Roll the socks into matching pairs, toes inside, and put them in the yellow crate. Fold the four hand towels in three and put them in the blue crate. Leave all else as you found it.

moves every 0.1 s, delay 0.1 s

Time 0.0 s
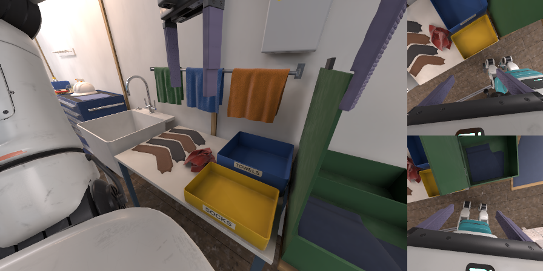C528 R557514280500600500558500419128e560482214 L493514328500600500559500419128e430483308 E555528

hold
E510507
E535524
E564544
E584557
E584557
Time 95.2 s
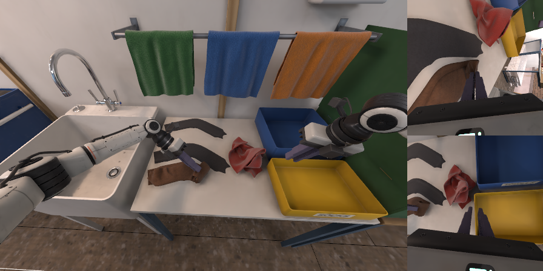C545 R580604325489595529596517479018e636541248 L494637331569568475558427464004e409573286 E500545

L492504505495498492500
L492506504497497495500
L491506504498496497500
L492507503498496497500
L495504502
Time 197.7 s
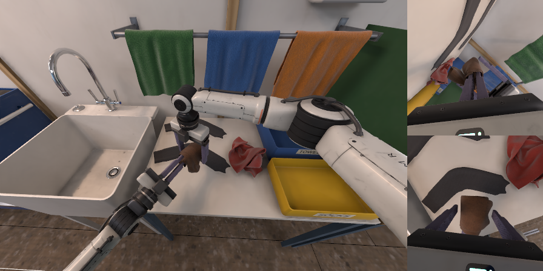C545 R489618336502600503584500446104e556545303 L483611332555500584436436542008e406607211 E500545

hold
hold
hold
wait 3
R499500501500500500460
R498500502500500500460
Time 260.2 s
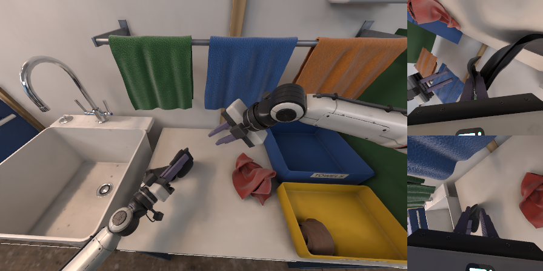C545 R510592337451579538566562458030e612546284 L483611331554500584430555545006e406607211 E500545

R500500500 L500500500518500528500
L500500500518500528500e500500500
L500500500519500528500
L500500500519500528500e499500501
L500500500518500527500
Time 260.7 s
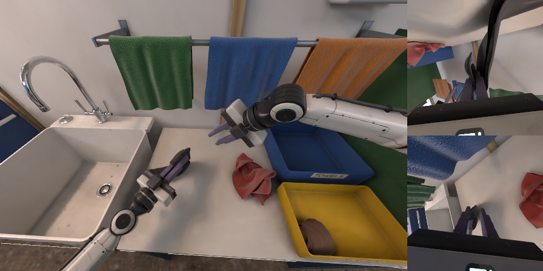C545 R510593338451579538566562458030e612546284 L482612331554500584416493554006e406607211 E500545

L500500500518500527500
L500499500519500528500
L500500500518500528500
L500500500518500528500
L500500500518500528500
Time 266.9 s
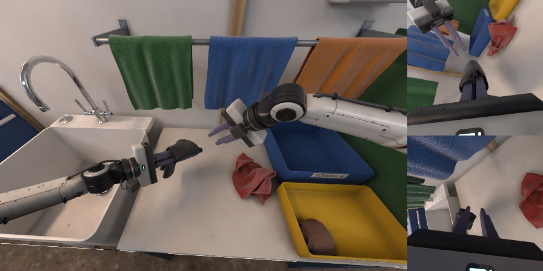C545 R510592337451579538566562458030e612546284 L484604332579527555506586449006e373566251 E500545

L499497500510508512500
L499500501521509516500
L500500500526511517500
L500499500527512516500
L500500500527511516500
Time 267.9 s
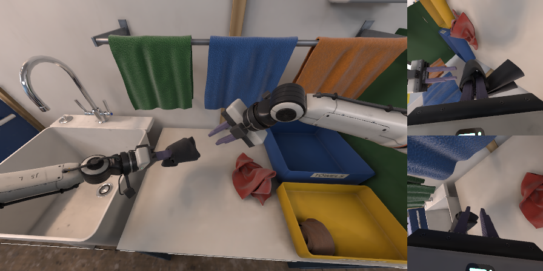C545 R510592337451579538566562458030e612546284 L484603332580532551447577535006e372555257 E500545

L500500500527511517500
L500500500527511516500
L500500500526511516500
L500500500525510516500
L500499500516506510500
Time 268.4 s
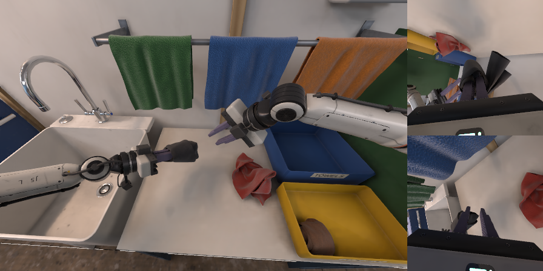C545 R510592337451579538566562458030e612546284 L484603332580532551440534573006e372554258 E500545

L500499500505502503500
L500500500
L500500500500500500500
L500500500
hold
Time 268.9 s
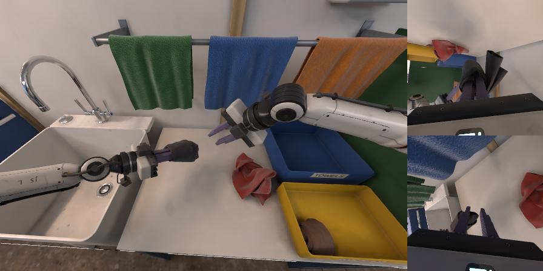C545 R510592337451579538566562458030e612546284 L484603332580532551442517580006e372553258 E500545

hold
hold
hold
hold
hold
R495496500496502498540 L500500500506503504490
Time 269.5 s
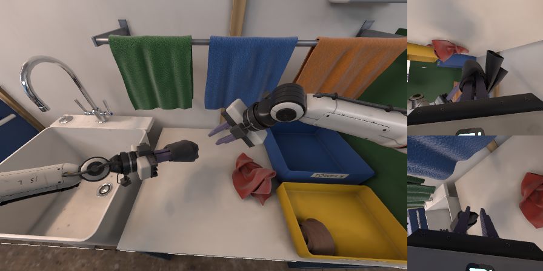C545 R510592337451579538566562458030e612546284 L484603332580532551442517580006e372553258 E500545

R490492500492505495540 L500500500511505507500
R488490500492505494540 L500500500513505508500
R489490500492505494540 L500500500513505508500
R490490500491505494540 L501499500513505508500
R489490500491505494525 L500500500512505508500
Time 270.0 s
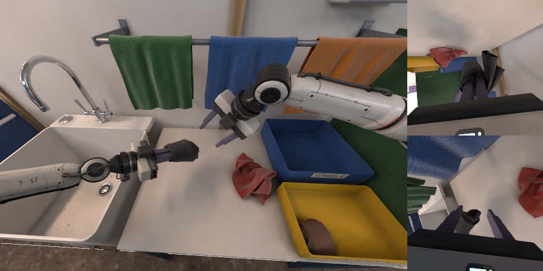C545 R505588337460586531567550446083e602541292 L484603332580533551448495585005e372552259 E500545

R489490500492505494500 L500500500512505508500
R489491500492505494500 L500500500513505508500
R489497498491505495500 L500500500513506508500
R488503497491505496500 L500500500513506508500
R488505498492505496500 L499500500513505508500
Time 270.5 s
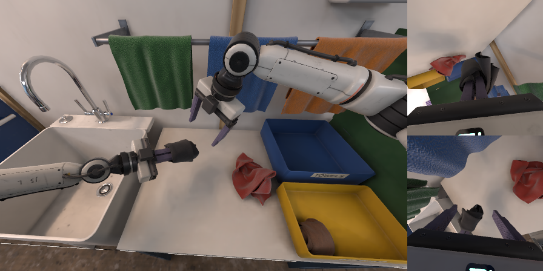C545 R499584337473595518566532432108e587534300 L484603332580533551459467585005e373551260 E500545

R489505498492505497500 L500500500512505507500
R489505498492506497500 L500499500507503504500
R489506498492506496500 L500500500
R488505497492505497500
R488505498492505497500
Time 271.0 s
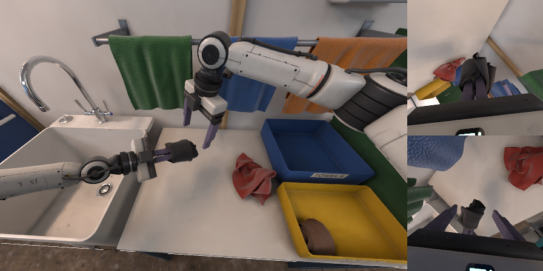C545 R492587335481598504560515421108e573534303 L484603332580532551469451581005e373551260 E500545

R489505498492505497500
R489505498492505497500
R493503498495503498500
hold
hold
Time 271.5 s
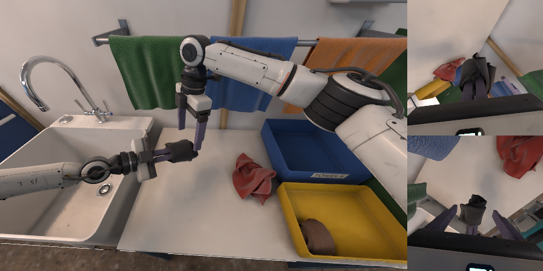C545 R487589334486599492554500416108e561534304 L484603332580532551469451581005e373551260 E500545

hold
hold
hold
R500500501
hold
hold
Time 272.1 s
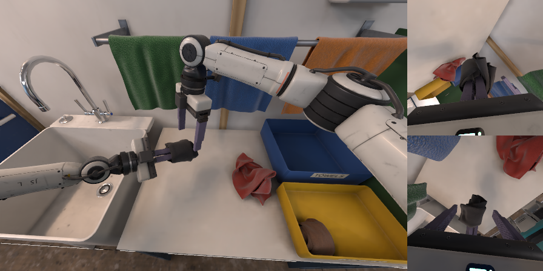C545 R487589334487599492553500415108e561534304 L484603332580532551469451581005e373551260 E500545

hold
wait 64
R498507500
R497515500
R497518499
R497518499e499505500
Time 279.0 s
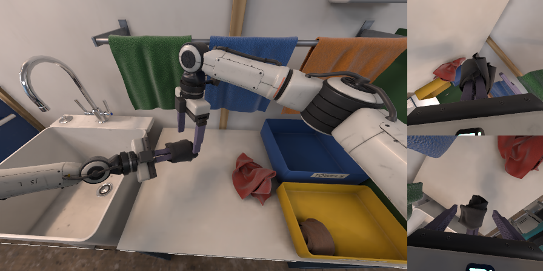C545 R486594334487599492554500416108e560536304 L484603332580532551469451581005e373551260 E500545

R496517499
R496517499
R496518499
R497517499
R498512499
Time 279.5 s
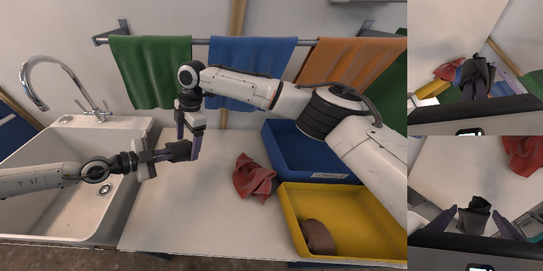C545 R484603334487599492554500416108e559540304 L484603332580532551469451581005e373551260 E500545

R499507499
R500505499
R500505498
R500503499
hold
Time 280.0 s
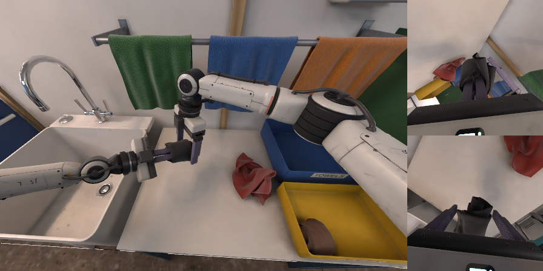C545 R483607333487599492554500416108e559543304 L484603332580532551469451581005e373551260 E500545

hold
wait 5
R501500499500500500460
R501500499500500500460
R501500499500500500460
R501500498500500500460
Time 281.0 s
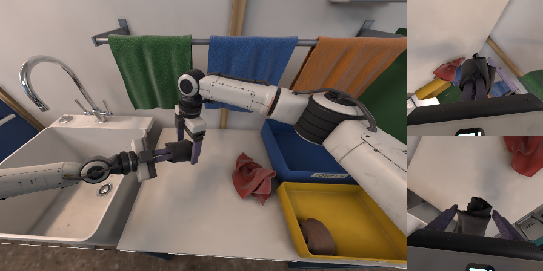C545 R484607333487599492554500416095e559543304 L484603332580532551469451581005e373551260 E500545

R500500499500500500490
R500500500500500500490
R500500500500500500490
R500500500500500500490
R500500500500500500490
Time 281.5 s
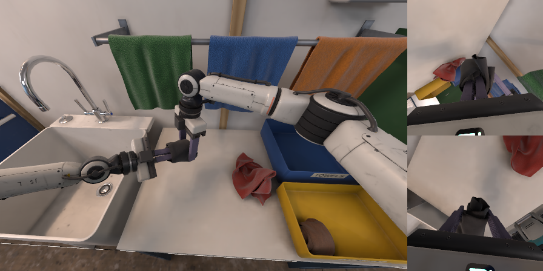C545 R484607332487599492553500415075e560543304 L484603332580532551469451581005e373551260 E500545

R500500500500500500490
R500500500500500500490
hold
hold
hold
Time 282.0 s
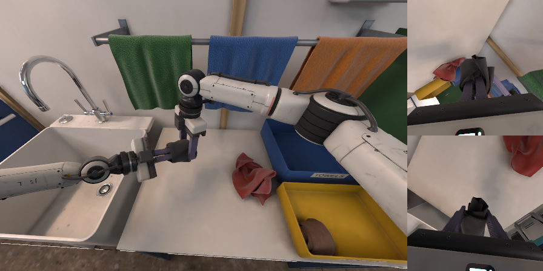C545 R484607332487599492553500415051e560543304 L484603332580532551469451581005e373551260 E500545

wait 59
R500500500500500500497
R500500500500500500496
R500500500500500500508
hold
R500500500500500500497
hold
hold
hold
hold
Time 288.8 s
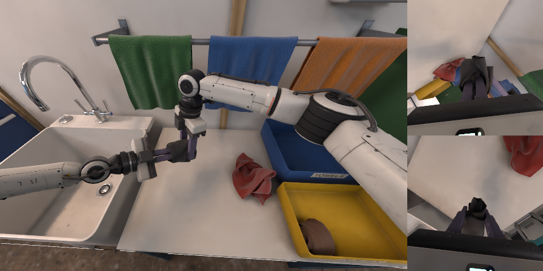C545 R484607332487599492554500416048e560543304 L484603332580532551469451581005e373551260 E500545

hold
hold
R500500500500500500496
R500500500500500500508
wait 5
L500500500501500500510
L500500500501500500508
hold
hold
R500500500500500500508
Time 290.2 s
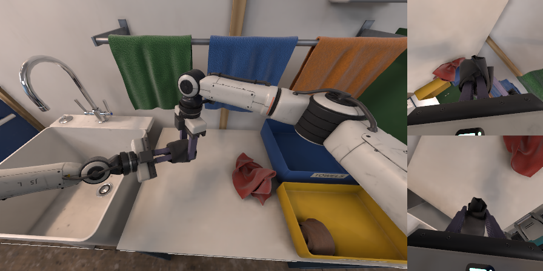C545 R484607332486599492554501416051e560543304 L484603332580532551468450581009e373551260 E500545

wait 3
R500500500499500500508
hold
R500500500500500499508
hold
hold
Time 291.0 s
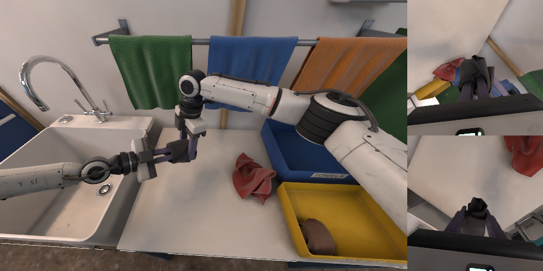C545 R484607332486599492553501415053e560543304 L484603332580532551468451581010e373551260 E500545

R500500500499500500500
hold
hold
R503501501
R505502503
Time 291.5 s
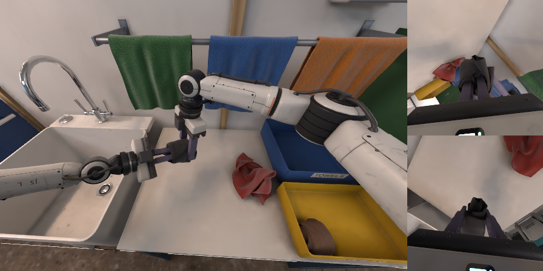C545 R484607332486599492553501416053e560543304 L484603332580532551468450581010e373551260 E500545

R507503504
R508503505
R509504505
R509504505
R507503504500500499508
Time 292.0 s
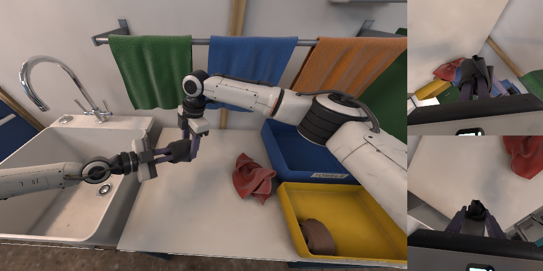C545 R487608334486599492554500416052e562544304 L484603332580532551469450581012e373551260 E500545

R505502503
R503501502500500500500
L500500500
R500500500500500500497
hold
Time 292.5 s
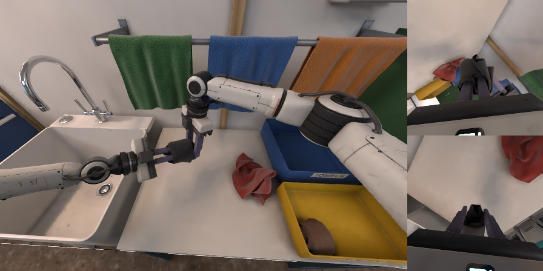C545 R489609336487599492553500415050e563544304 L484603332580532551469450581013e373551260 E500545

R499500500500500500497
hold
R500500500500500500497
hold
R500500500500500500497
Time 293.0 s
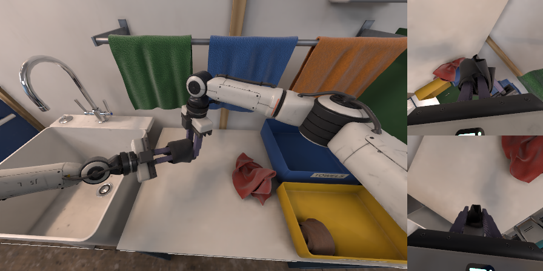C545 R489610336487599492553500415041e563544304 L484603332580532551469450581013e373551260 E500545

hold
R500500500500500500497
hold
R500500500500500500497
hold
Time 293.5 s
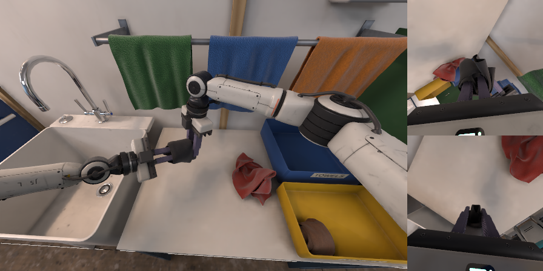C545 R489610336487599492553500415035e563544304 L484603332580532551469450581013e373551260 E500545

R500500500500500500497
hold
R500500500500500500497
hold
R500500500500500500497
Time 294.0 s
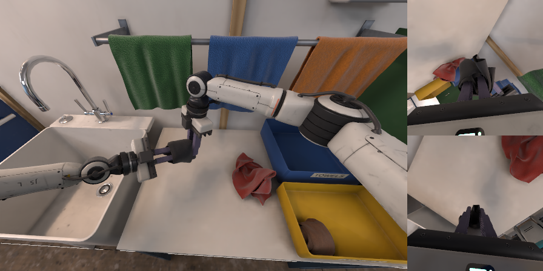C545 R489610336487599492553500415026e563544304 L484603332580532551469450581013e373551260 E500545

hold
R500500500500500500497
hold
R500500500500500500497
hold
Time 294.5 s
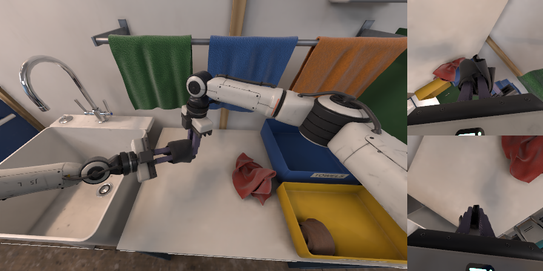C545 R489610336487599492553500415020e563544304 L484603332580532551469450581013e373551260 E500545

R500500500500500500497
hold
R500499500500500500497
hold
R502501501500500500497
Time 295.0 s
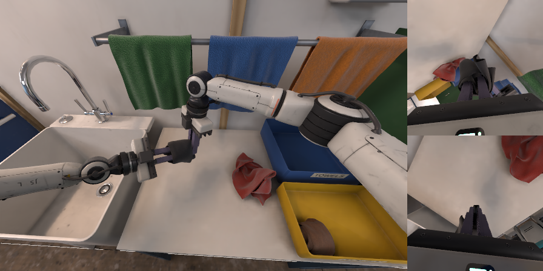C545 R489609336487599492553500415011e563544304 L484603332580532551469450581013e373551260 E500545

R504502502
R505502503500500500497
R504502503
R504502503
R505502503
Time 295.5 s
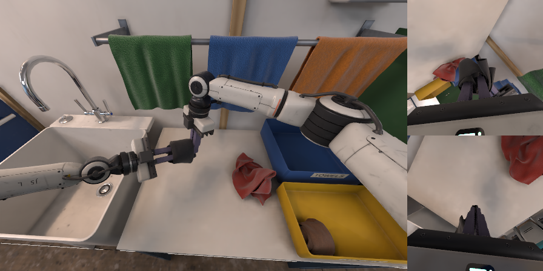C545 R490610337487599492554500416005e564544304 L484603332580532551469450581013e373551260 E500545

R505502503
R504501502500500500507
R502501501
hold
hold
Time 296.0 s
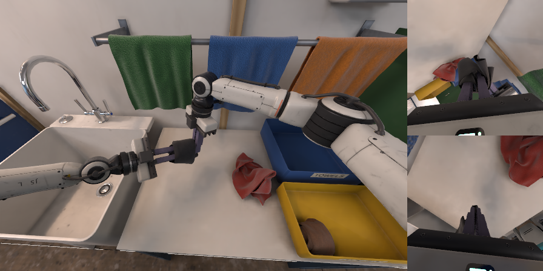C545 R492611338487599492553500415006e565545303 L484603332580532551469450581013e373551260 E500545

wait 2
R503501501
R505502503
R505502504
R505502503
R506502503
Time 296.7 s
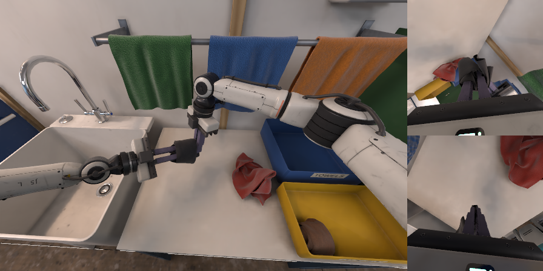C545 R494612339487599492554500416006e566545303 L484603332580532551469450581013e373551260 E500545

R505502503
R505502504
R505502504
R505502503
R505502503
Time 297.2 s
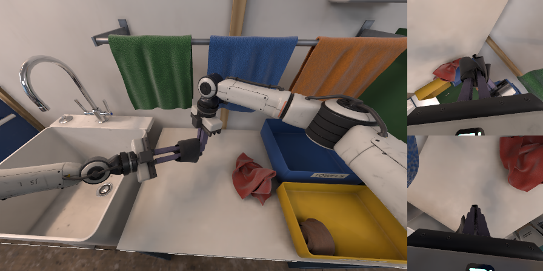C545 R497613341487599492553500415006e567546303 L484603332580532551469450581013e373551260 E500545

R505502503
R505501503
R506501503e503498500
R506502504e504498499
R506502504e503497500
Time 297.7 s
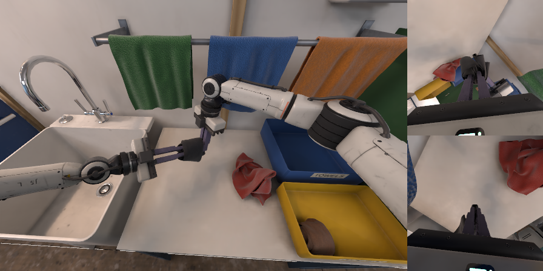C545 R500614342487599492554500416006e569546303 L484603332580532551469450581013e373551260 E500545

R506502504e504499499
R506501504
R506501503
R506501504
R506502504
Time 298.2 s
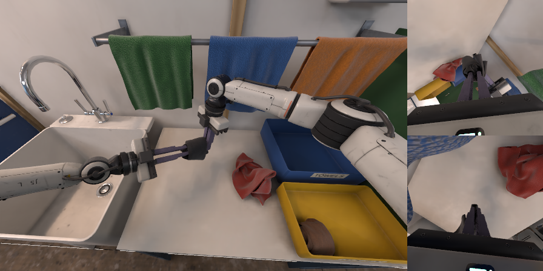C545 R503615345487599492553500415006e571546303 L484603332580532551469450581013e373551260 E500545

R506502504
R506501504
hold
hold
R500500500
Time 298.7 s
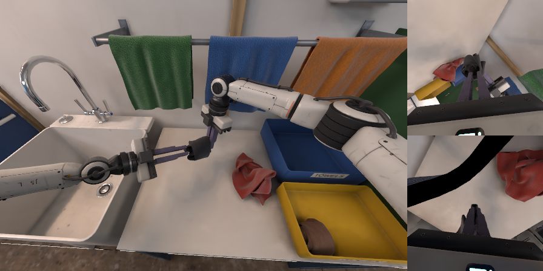C545 R506616346487599492553500415006e572546303 L484603332580532551469450581013e373551260 E500545

hold
hold
hold
hold
hold
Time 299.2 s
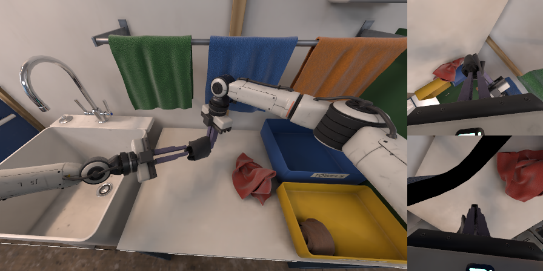C545 R506616346487599492553500415006e572546303 L484603332580532551469450581013e373551260 E500545

hold
hold
hold
hold
hold
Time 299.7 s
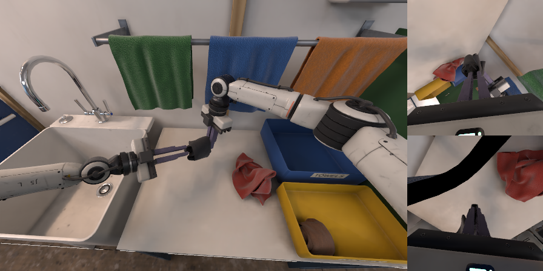C545 R506616346487599492553500415006e572546303 L484603332580532551469450581013e373551260 E500545

hold
hold
hold
hold
hold
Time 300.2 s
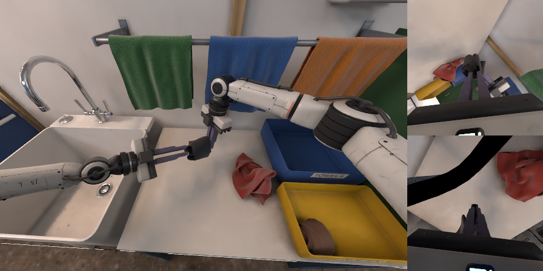C545 R506616346487599492553500415006e572546303 L484603332580532551469450581013e373551260 E500545

hold
R513496491500502500500
R527493482500505500500
R532492480500505501500
R531492479499505500500
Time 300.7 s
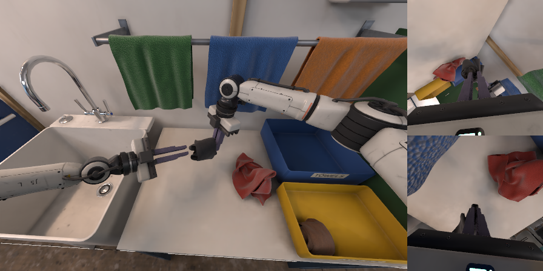C545 R514614342486599493549501413006e580546301 L484603332580532551469450581013e373551260 E500545

R531492479499505500500
R532493479499505500500
R536495476499507500500e539494479
R539498473499509500500
R540499472499509500500
